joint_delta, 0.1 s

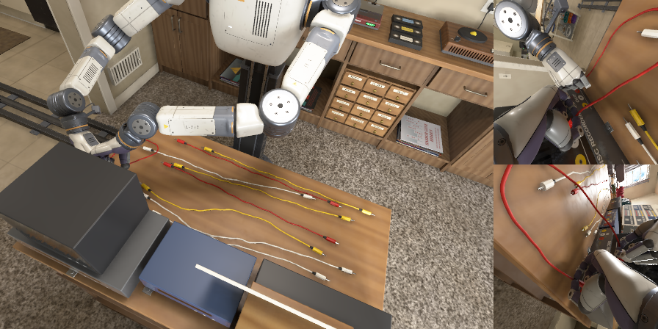R joints 25 48 -33 84 81 -52 -96, 587 -308 824, 53 -10 -84, 1 99 -11, 0, tips 19 38 106, 19 55 107, 6 46 63, -10 43 56, -22 42 50. L joints 67 -4 -87 64 51 -44 -27, 601 -198 897, 53 8 -84, 2 99 10, 0, tips 18 -36 106, 20 -50 107, 7 -45 63, -10 -43 56, -22 -42 51. Torso joints 750. Camera 900 251 1572, -60 -15 -79, -36 93 10

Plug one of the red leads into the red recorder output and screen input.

R500501500502500500501500t501505498i501494496m500500500r500500500l501500500 L503501494504503501507501t502487493i502513492m500499499r500500500l500500500
